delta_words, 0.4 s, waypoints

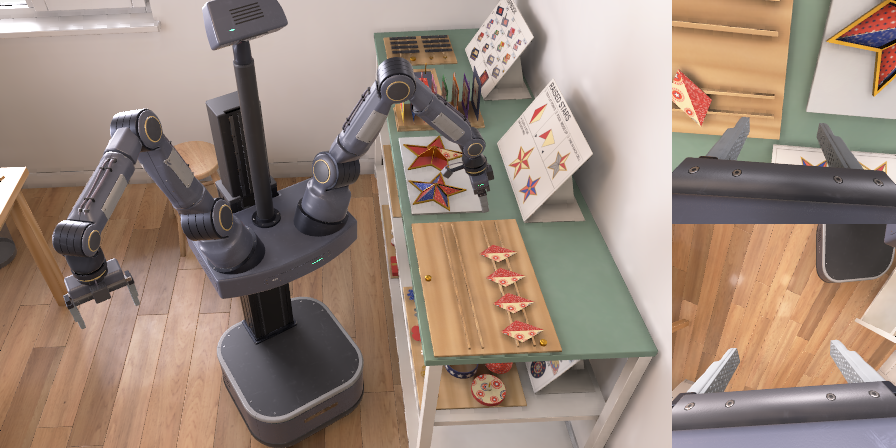R -536 1063 871, 0 100 0, 86 0 51, 110. L 407 1257 1440, 27 96 1, -3 -1 100, 82. Base. Camera 1355, -2 68 73, 100 3 0

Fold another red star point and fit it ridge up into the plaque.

R near 1 tipaway 0 L right 22 down 15 near 139 tipright 10 B500500500
